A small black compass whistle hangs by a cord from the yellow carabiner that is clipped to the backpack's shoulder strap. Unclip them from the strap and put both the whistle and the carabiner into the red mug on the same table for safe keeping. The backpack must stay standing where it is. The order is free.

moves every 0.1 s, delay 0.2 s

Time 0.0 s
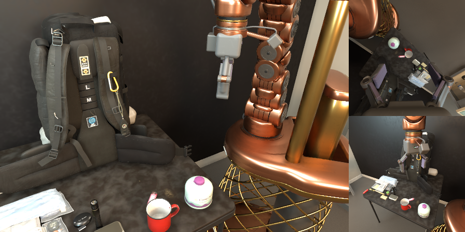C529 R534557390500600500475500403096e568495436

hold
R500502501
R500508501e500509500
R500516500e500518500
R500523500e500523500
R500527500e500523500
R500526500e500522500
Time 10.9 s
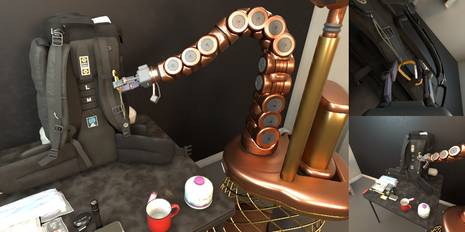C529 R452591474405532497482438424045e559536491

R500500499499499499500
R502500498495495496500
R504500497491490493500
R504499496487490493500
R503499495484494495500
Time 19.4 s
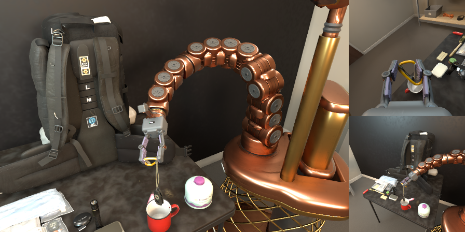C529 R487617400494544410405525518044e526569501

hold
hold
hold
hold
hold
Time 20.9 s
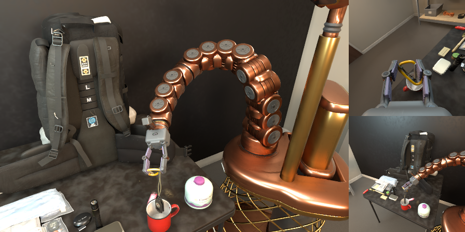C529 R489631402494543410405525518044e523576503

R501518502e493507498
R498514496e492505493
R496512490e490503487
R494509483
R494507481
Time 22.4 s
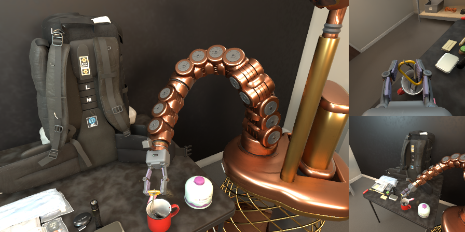C529 R489647397496544410405526517044e515584495

R509515504502487500510
R505516503502492501503
R503518500501496500500
R500519500
R499519500500500500500
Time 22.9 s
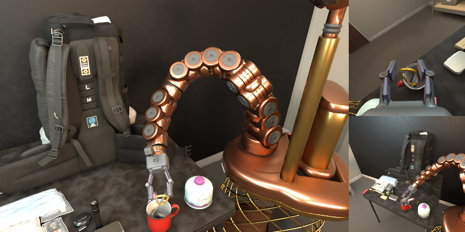C529 R493655398512547412403525500054e510585491

R500518501
R500516501
R500510500
R500504500
Re496496496
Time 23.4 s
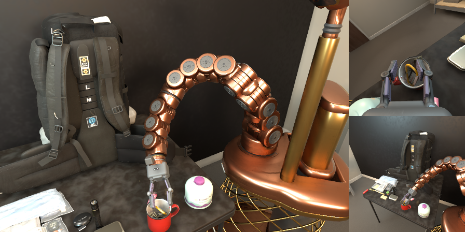C529 R493664398513546412403525499048e508593490

hold
hold
hold
R500496500500500500512
R500492500500500500523
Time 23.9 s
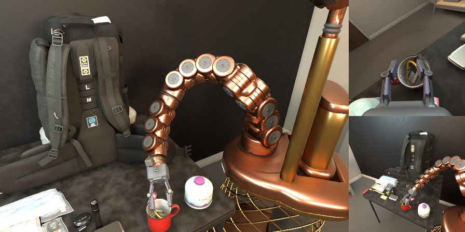C529 R493665398513547413403525499048e507593489

R500486500
R500481501500500500540
R499470506500500500538
R498461513
R497457520
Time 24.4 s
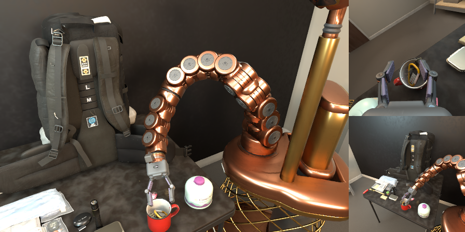C529 R493660398513547413403525499066e508588489

R497460525
R497464527
R497472526
R498485516
hold
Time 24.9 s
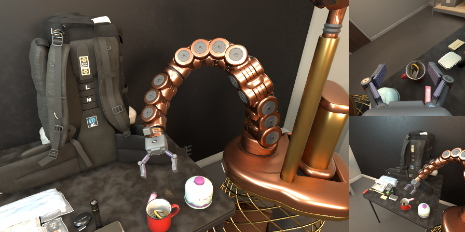C529 R491638411512547413403525500096e517568499

hold
hold
hold
hold
hold
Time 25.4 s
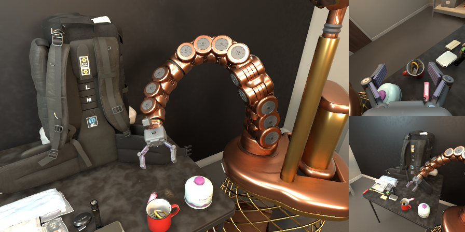C529 R491636413513547413403525499096e517568499

hold
hold
hold
hold
hold
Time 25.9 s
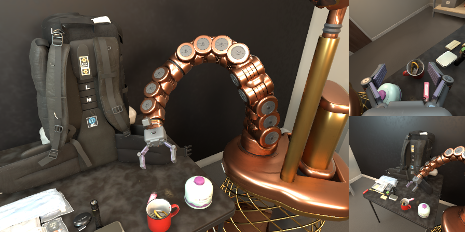C529 R491636413513547413403525499096e517568499

done
